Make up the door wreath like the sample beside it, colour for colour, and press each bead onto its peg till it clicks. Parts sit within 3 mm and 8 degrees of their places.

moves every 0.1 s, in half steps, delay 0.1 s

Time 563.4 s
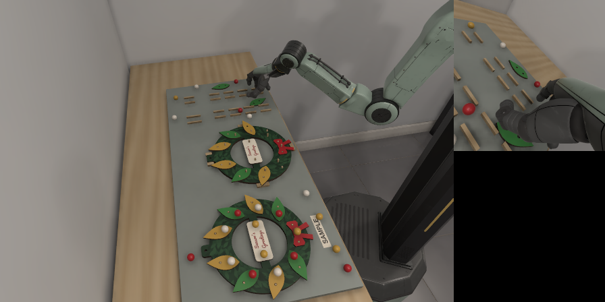C546 R529680500499600502449498586039t583578618i525652632m505620652r481583639e623658449

Rt486533478i507513489r498564472
Rt493509494i502502498m500507494
Rt498492508i493475520m499477514r501495504
Rt493475516i489436534m499420519r503442526
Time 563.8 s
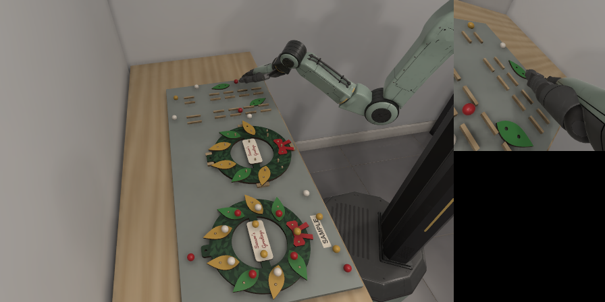C546 R529680500499600502449498586031t574621590i533667622m506676630r477672618e623658449

Rt479460514i491405525m501386480r507392503
Rt465450502i497423508m503410448r508395455
Rt466458492i501458498m502461450r506442442
Rt477473493i501488498
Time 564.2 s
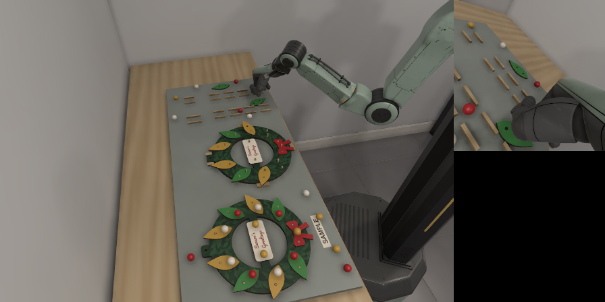C546 R529680500499600502449498586000t546573604i522569652m507555606r485552605e623658449

Rt490489496i500497499m501498492r501498490
Rt495497496m500500494r500500493
R494502497503494494500t497498497i501494498m500500496
R487504496509484485500
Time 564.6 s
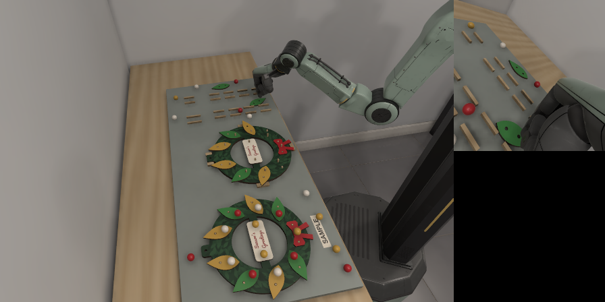C546 R529680500500600502448498585000t529554598i522563650m508552590r487548582e623658449

R481506493514478478500
R479508492516476476500
R479506492516474478500
R481506491518474479500
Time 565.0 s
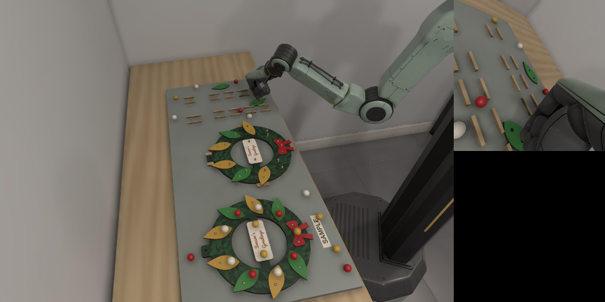C546 R525682499514598514434499575000t527553596i523558649m508552590r487548580e617657449

R483508491517478483500
R487514494514482486500
R490518496510488491500
R496514497
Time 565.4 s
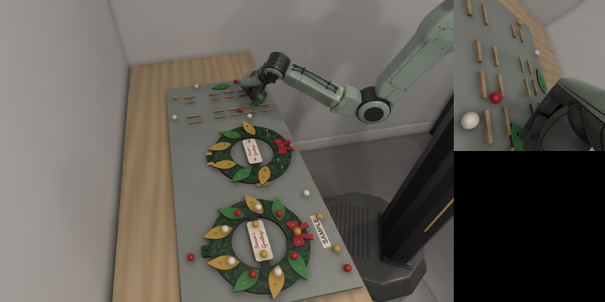C546 R522684498524593528423500564000t527553596i523558649m508552590r487548580e614656448

R500510500
R502506500
R494504501i499503501
R479504503
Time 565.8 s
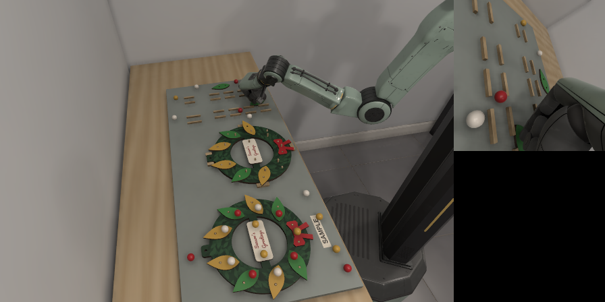C546 R522686498524593529422500563000t527553596i524557649m508552590r487548580e614656448

R469504501i499503501
R464504496
R463504494
R463504492
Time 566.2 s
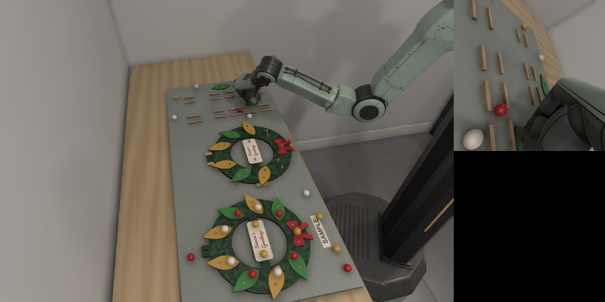C546 R516686498524593529423500563000t527553596i523556648m508552590r487548580e610654448

R463504492
R463504492
R463504494i499504501
R463504494
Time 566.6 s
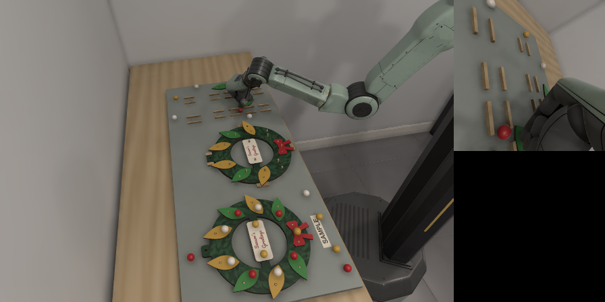C546 R509686497524593529423500563000t527553596i523556648m508552590r487548580e603652449

R463504492i499505502
R463502492i499507502
R463504492i499504501
R463504492i500502500
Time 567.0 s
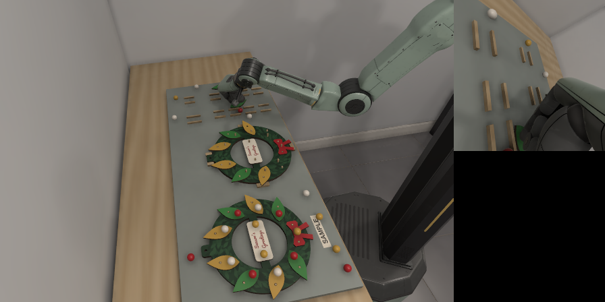C546 R500686495524593529423500563000t527553596i523558649m508552590r487548580e596648449

R465504492i499504501
R464504494i500497499
R463504492i499502501
R463504492i501495499
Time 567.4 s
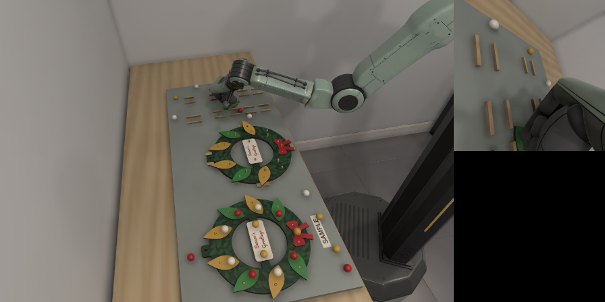C546 R493686494524593529423500563000t527553596i524555647m508552590r487548580e590644449

R463502492i500499500
R463502492i501497499
R465502492i501497498
R465502492i500497499
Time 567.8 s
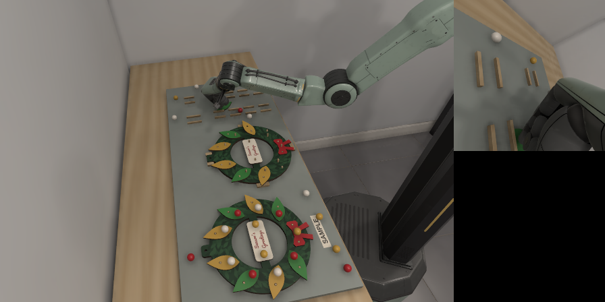C546 R485686492524593529423500563000t527553596i524551646m508552590r487548580e583640449

R465500492
R465500492i500498499
R465500492
R465500492
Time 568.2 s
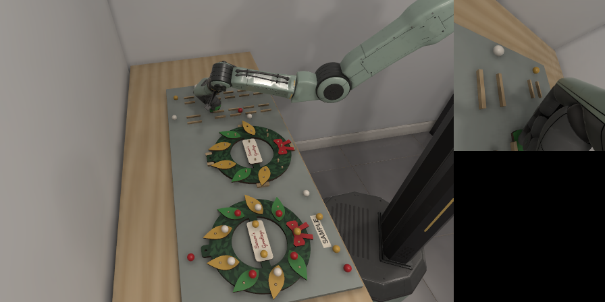C546 R477686491524593529423500563000t527553596i525549645m508552590r487548580e576634449

R466500496
R468500499i499502501
R474500500i499504502
Ri499505502
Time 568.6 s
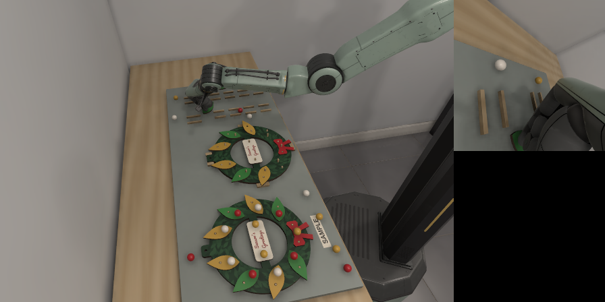C546 R470686490524593529423500563000t527553596i525549645m508552590r487548580e568626448

R498496500i499506502
R500490500i499505502
R502484502497502504500
R508480503493508507500i499502501
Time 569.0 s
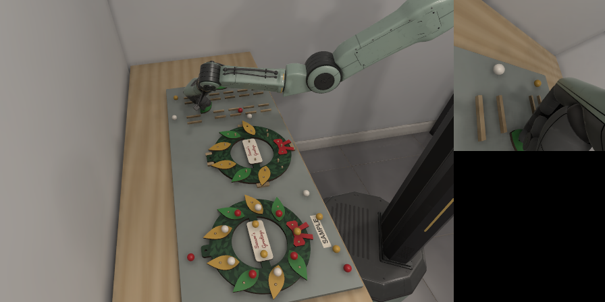C546 R469685489523593529423500563000t527553596i524555648m508552590r487548580e567624448

R515482507488516512500
R517486509483522517500i500501501
R515494507486518514500i500501501
R508496503493510507500
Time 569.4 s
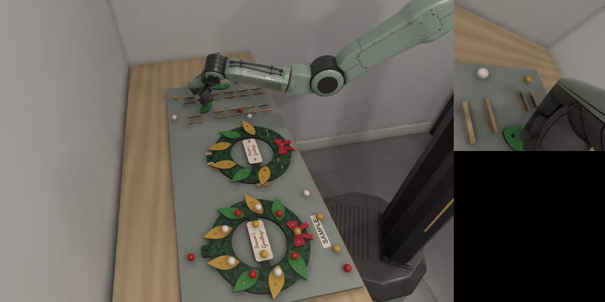C546 R472681490516597516431499573000t527553596i523558649m508552590r487548580e571629450

R502500500
hold
hold
R510496504494510509500
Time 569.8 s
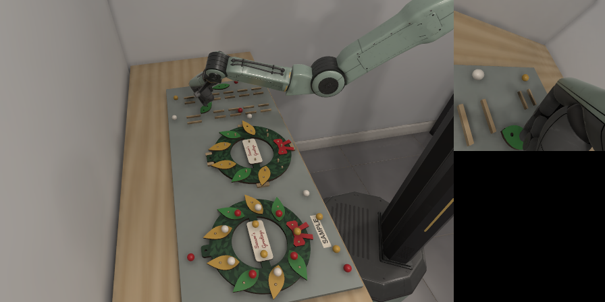C546 R472681490515598514433499575000t527553596i523558649m508552590r487548580e572630451

R517494507487520518500
R523494508484524522500
R521494506486524522500
R513498504492514513500
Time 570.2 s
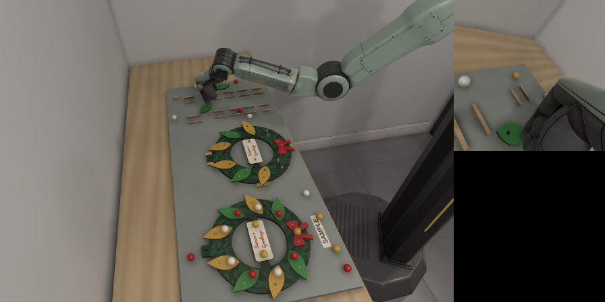C546 R476680491503600504445498584000t527553596i523558649m508552590r487548580e577634452

R502500502497504504500
hold
hold
R500498498i500501500
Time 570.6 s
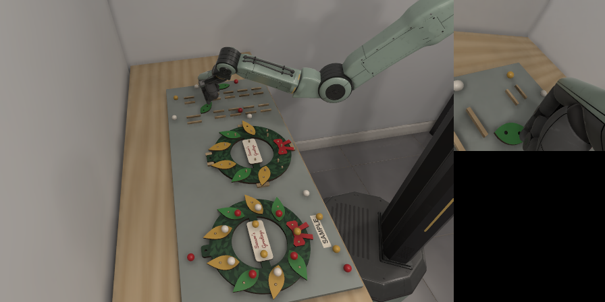C546 R476680492499600501449498586000t527553596i523558649m508552590r487548580e580637452

Rt500500509i499510503
Rt498492533i497532505
Rt494465550i496551503
Rt493438539i498549499
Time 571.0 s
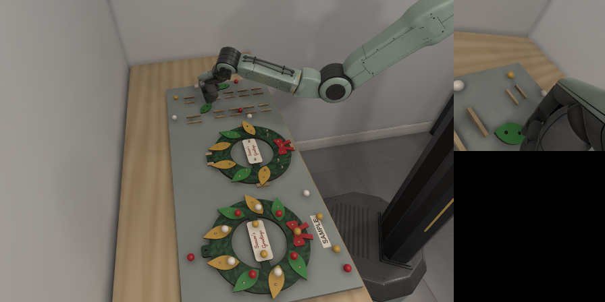C546 R476680491499600502449498586000t526550620i521577653m508552590r487548580e580637452

Rt495445517i499539494
Rt498470501
Rt500489498
hold
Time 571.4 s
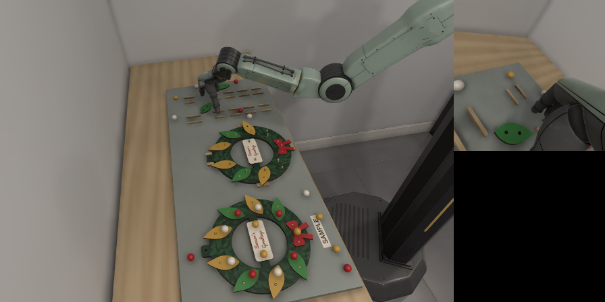C546 R476680491499600502449498586078t520490648i520621650m508552590r487548580e580637452

hold
Rt500502501i500499501
Rt500506501i500495500
Rt500510501i500491500
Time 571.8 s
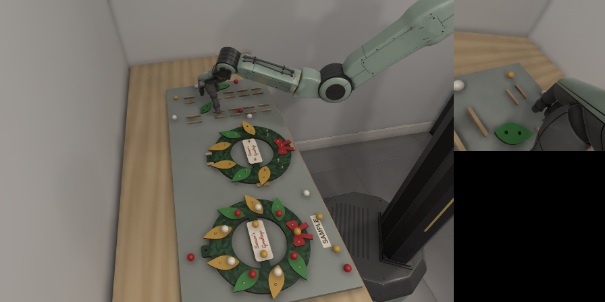C546 R476680491499600502449498586079t520488648i520621650m508552590r487548580e580637452

Rt500511501i500491500
Ri500491500
Rt500506500i500490500
Ri500489496
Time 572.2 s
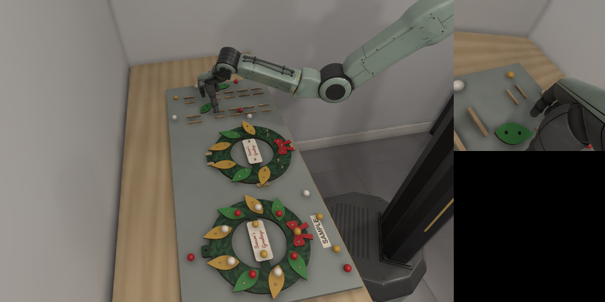C546 R476680491499600502449498586060t520501651i520608650m508552590r487548580e580637452

Rt499503498i500489490
Rt499506500i501491486
Rt500508499i502492485
Rt500509495i501496492
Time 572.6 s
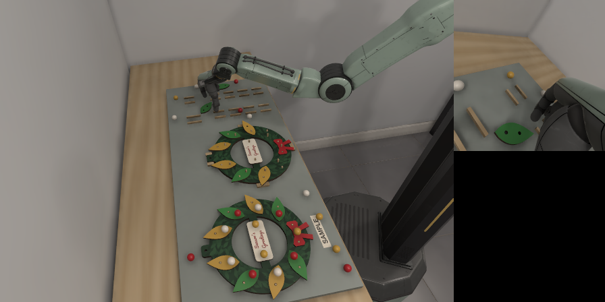C546 R476680491499600502449498586049t519505649i520594640m508552590r487548580e580637452

Rt501510488i501496496
Rt502511482i501496499
Rt502510485
Rt499504498
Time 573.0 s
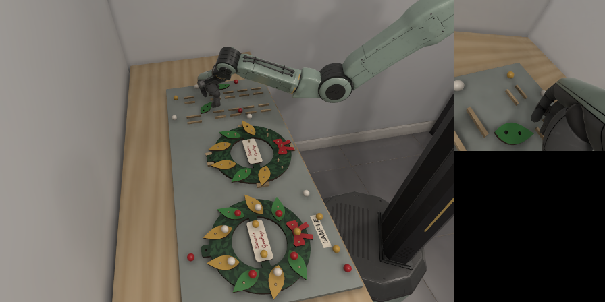C546 R476680491499600502449498586032t521519637i522588631m508552590r487548580e580637452

Rt499500503i500496499m500500497r500500497
Rt501499498i499500500m500500499r500500499
Rt502502495i500501500m500500501
Rt501503496r500500501
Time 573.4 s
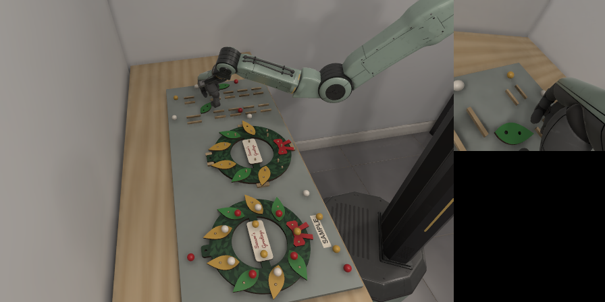C546 R476680491499600502449498586026t522523631i522585630m508552588r487548579e580637452

Rt499499500i500499500m500500501r500500501
Rt500502500i499500500
Ri499500500
Ri500501500
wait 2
R500496502500486500500
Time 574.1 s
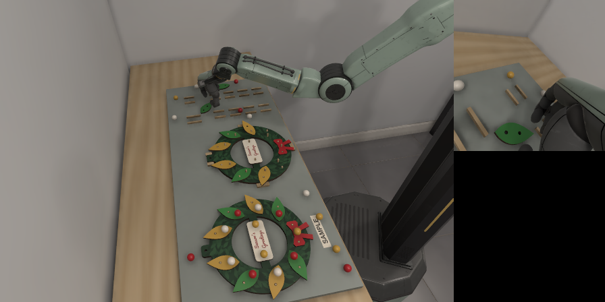C546 R476680491499600502449498586023t522527629i522586630m508552590r487548580e580637452

R499494506500470500500
R501496506500464500500
R501500506500464500500
R501504506500466502500
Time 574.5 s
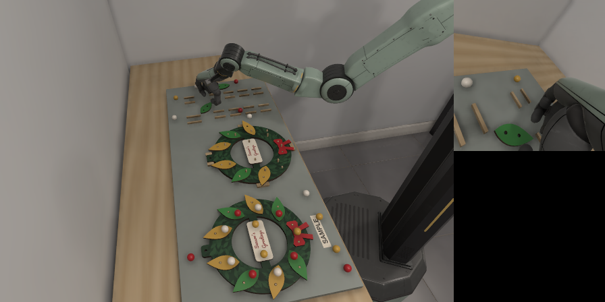C546 R476679492499600502434498575023t522527629i522586630m508552590r487548580e583639454

R499508504500470502500
R500508502500482500500
hold
hold
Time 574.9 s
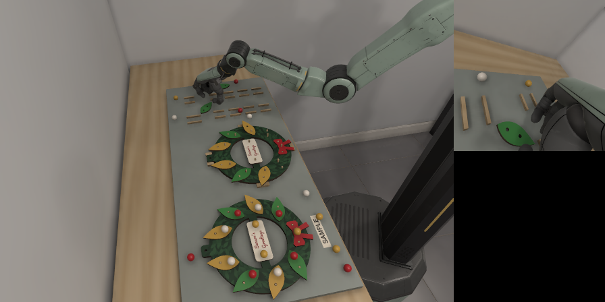C546 R476680493499600502419498559023t522527629i522586630m508552590r487548580e585640456

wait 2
Rt505502501i500504502m500500501
Rt530518503i499522509m499499518r500499508
Rt552541494i501554505m497535554r498510540
Rt552562478i506571488m497598551r494560562
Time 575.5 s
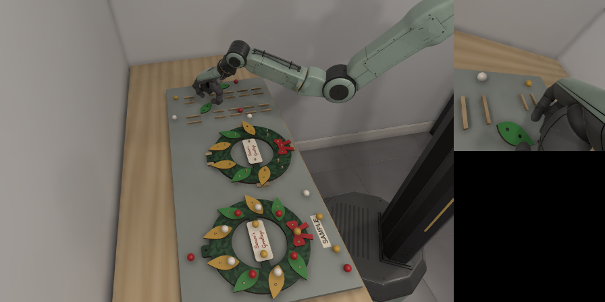C546 R476680493499600502419498559022t533531631i522594635m508551595r487548582e585640456

Rt525570463i511553481m499620513r491612535
Rt495558464i511528481m501586481r493610492
Rt483535477i507511489r497564472
Rt490512491i501501500m500507494
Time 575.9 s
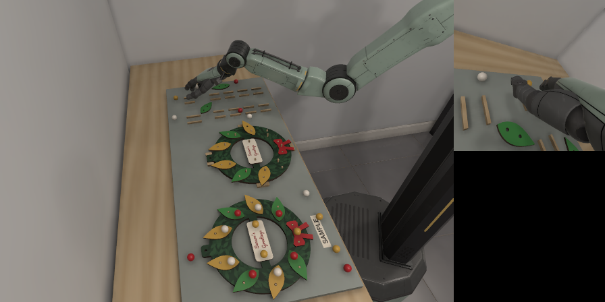C546 R476680493499600501419498559038t584610597i532666621m505669635r478652634e585640456

Rt496493506i493474522m499477514r500495504
Rt494475515i489434536m499420518r503441526
Rt480461515i491404526m501386479r507391503
Rt460453504i497421509m503411448r508395455
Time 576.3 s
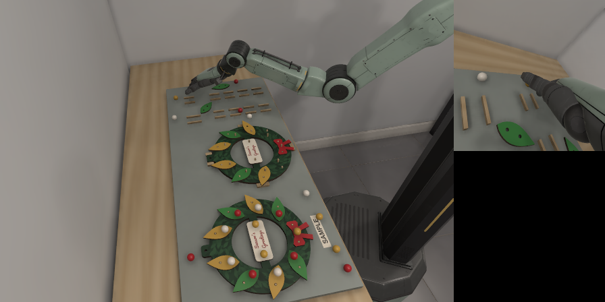C546 R476680493499600501419498559012t577609598i526640642m505642647r478653634e585640456

Rt453451498i501457497m502461450r506442442
Rt457452496i500486497m501493478
Rt462454491i499495499m501498492r501498490
Rt464455488i499496499m500500495r500500493
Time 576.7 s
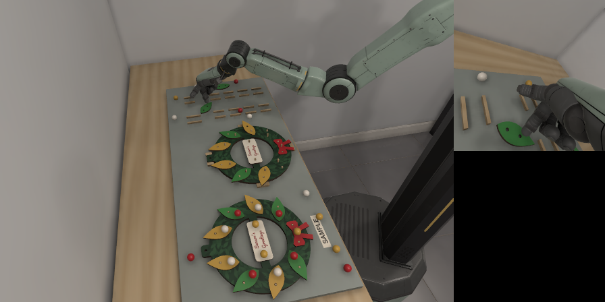C546 R476680493499600502420498559000t568601610i522568652m508553595r486548587e585640456

R496502497505500497500t463453488i498495499m500500496
R489504490512500488500t465454489
R484506485519500483500t464452487i497495498
R483506483523500482500t467454489i497495498
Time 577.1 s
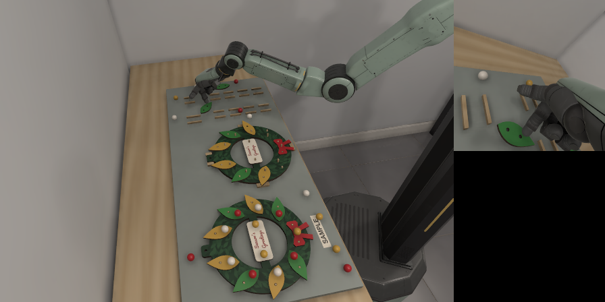C546 R475681493503600506419499559000t568601609i521568652m508553590r486548580e583639455

R485506483523500482500t467453488i496495498
R484506485523500482500t486449481
R486510488521500485500t491465493i496497499
R489514490514500488500t494488497
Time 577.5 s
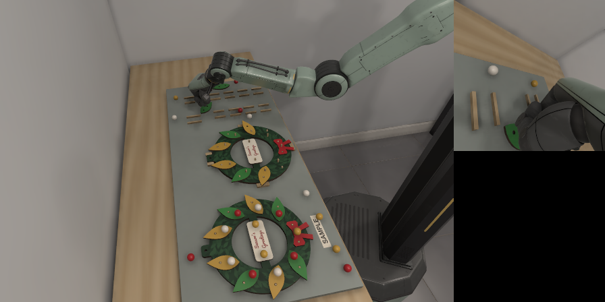C546 R472682490517596523419500559000t540564599i522563650m508553590r486548580e574632451

R495516493509498493500t496494498i497496499
R496512497t496497499i498496498
R500510500500500500500
R502508500t499500499i498498499
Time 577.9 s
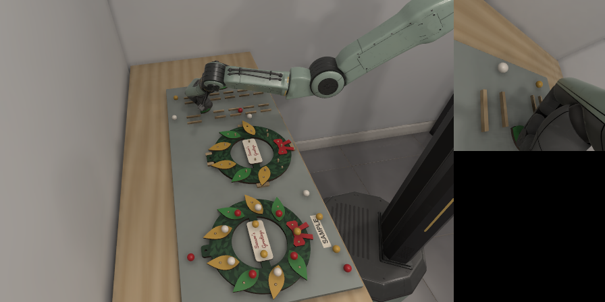C546 R471685489522593531419500559000t533552597i523560650m508553590r486548580e571628448

R494506499i498502500
R483504495
R475502490
R476502486
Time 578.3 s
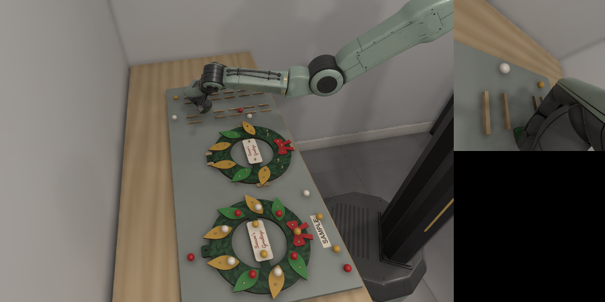C546 R469686488522593530419500559000t532551597i523556648m508553590r486548580e569626448

R482500487
R491500492i497504501
R498498498i497504501
R500492500i497505501
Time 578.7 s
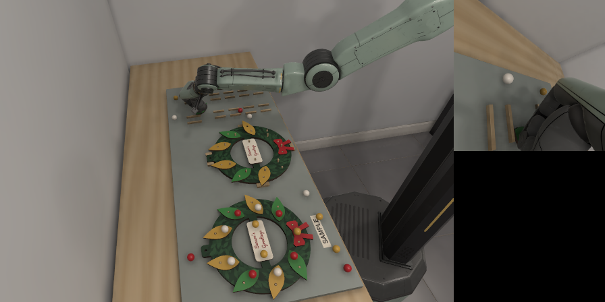C546 R465686486522593530419500559000t532551597i523556649m508553590r486548580e565622447

R502486502498500502500i498503501
R505480507493498505500i498501500
R510480512486496510500
R515486517481496515500i498500500
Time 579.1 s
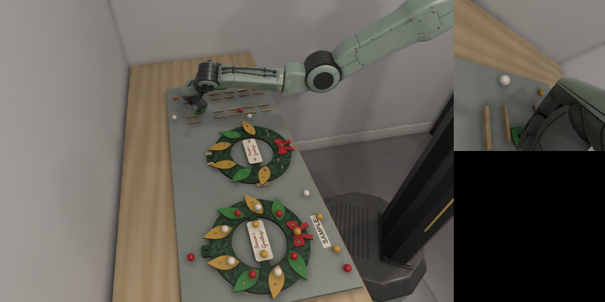C546 R466683486520594528419500558000t532552597i523559649m508553590r486548580e567624448

R517490519479496517500i498501500
R517492517477494516500
R517494517477494516500t497501499i499500500
R517494519477494516500
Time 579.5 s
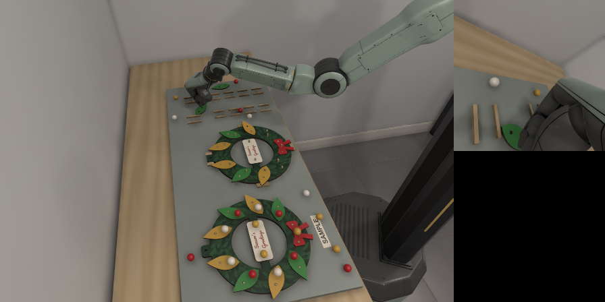C546 R468681489509598516417499556000t532552597i523558649m508553590r486548580e576633453

R512494514482496513500
R507498507t499500500
Ri500499500
Rt499500500
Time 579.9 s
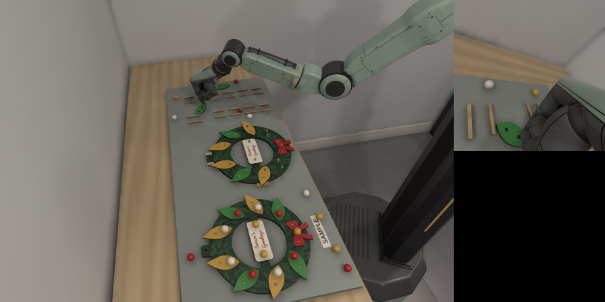C546 R471680492498600501415498553000t529553596i523559649m508553590r486548580e582637457

hold
Rt499501502i500503501
Rt499499518i498517504
Rt496480544i497542505
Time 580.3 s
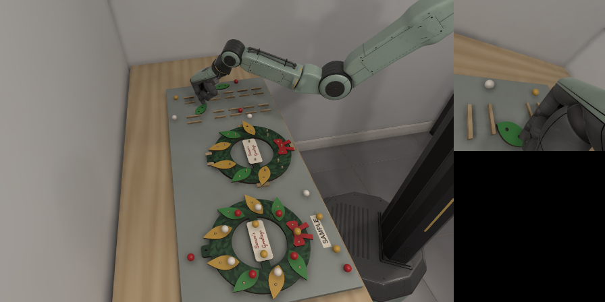C546 R471680491499600501415498553000t528553597i523558649m508553590r486548580e582637457

Rt493447548i497553500
Rt494441530i499547495
Ri500526495
Rt499481497i500511497
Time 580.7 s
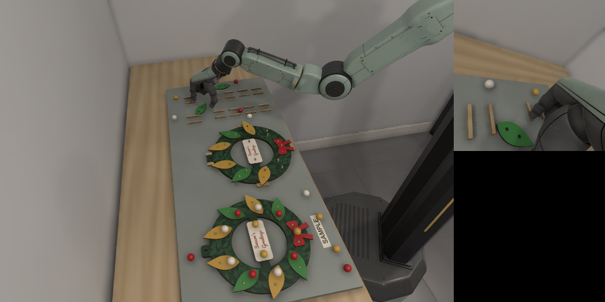C546 R471680491499600501415498553057t521507650i520614651m508553590r486548580e582637457

Rt499492498
hold
Rt500506501i500497501
Rt500511501i500493501
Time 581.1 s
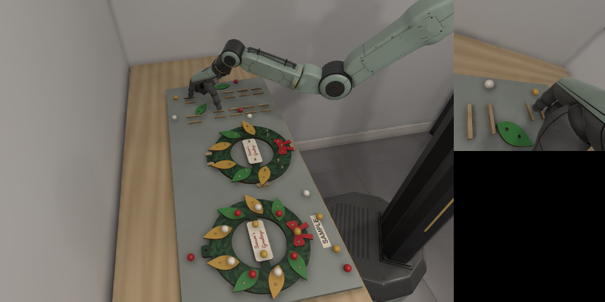C546 R471680491499600501415498553082t519487648i520625649m508553590r486548580e582637457

Rt500513501i500491501
Rt500511500i500490500
Rt500511500i500491500
Rt500509499i500490500
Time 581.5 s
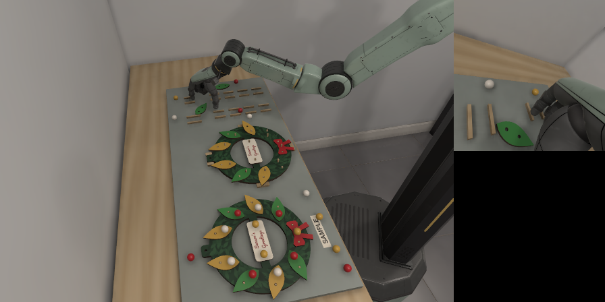C546 R471680491499600501415498553060t520504649i520612650m508553590r486548580e582637457

Rt500510493i500490498
Rt501511486i500490493
Rt501509484i500490487
Rt502505488i502491484
